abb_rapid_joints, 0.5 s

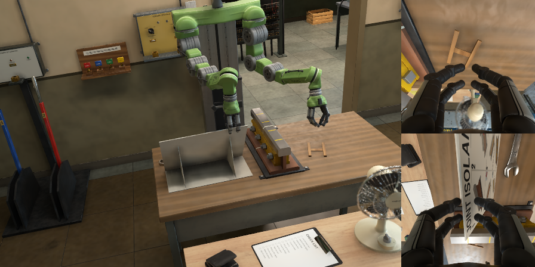R joints -9 60 17 36 60 -148 -112, 690 -102 257, 0 0 -100, -100 -1 0, 23, tips 18 -20 146, 18 19 146, -18 20 146, -18 -19 147. L joints 22 -4 74 38 42 -107 -76, 596 371 141, 34 0 -94, -1 100 0, 11, tips 18 14 147, 18 -14 147, -18 -14 146, -18 14 147. Torso joints 728. Base. Camera 2200 -404 1099, -87 9 -48, 16 98 -12
T_ROB_R: MoveAbsJ [-9.0,59.9,16.7,36.3,59.7,-147.7,-111.6], vmax, fine, tool0;
T_ROB_R: g_MoveTo 23.3;
T_ROB_R: Set_thumb [18.2,-20.3,146.2];
T_ROB_R: Set_index [18.4,19.0,146.2];
T_ROB_R: Set_middle [-18.4,19.5,146.3];
T_ROB_R: Set_ring [-18.4,-19.5,146.5];
T_ROB_L: MoveAbsJ [22.0,-4.0,73.7,37.8,41.5,-107.5,-76.0], vmax, fine, tool0;
T_ROB_L: g_MoveTo 11.4;
T_ROB_L: Set_thumb [18.2,13.7,146.6];
T_ROB_L: Set_index [18.4,-13.7,146.5];
T_ROB_L: Set_middle [-18.4,-13.6,146.4];
T_ROB_L: Set_ring [-18.4,13.6,146.6];
Set_torso [727.6];
Set_base [0.0,0.0,0.0];

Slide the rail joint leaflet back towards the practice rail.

T_ROB_R: MoveAbsJ [-9.0,63.4,21.2,30.3,63.7,-152.6,-107.5], vmax, fine, tool0;
T_ROB_R: g_MoveTo 25.5;
T_ROB_R: Set_thumb [18.1,-20.3,145.8];
T_ROB_R: Set_index [18.4,20.6,146.5];
T_ROB_R: Set_middle [-18.4,21.1,146.2];
T_ROB_R: Set_ring [-18.4,-21.0,146.6];
T_ROB_L: g_MoveTo 11.2;
T_ROB_L: Set_thumb [18.2,13.8,146.6];
T_ROB_L: Set_index [18.4,-13.7,146.7];
T_ROB_L: Set_middle [-18.4,-14.1,146.2];
T_ROB_L: Set_ring [-18.4,13.5,146.6];
Set_base [0.1,0.0,0.0];
